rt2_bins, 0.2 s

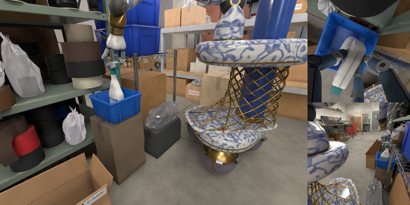R 654 55 635, 22 -27 -94, -77 -64 0, 12, tips 0 -32 146, 4 2 146, -6 2 146. Camera 513 815 733, -6 -92 -38, -100 7 -3

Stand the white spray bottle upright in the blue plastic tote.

0 128 128 124 128 128 128 211 128 128 128 128 128 128 128 128 128
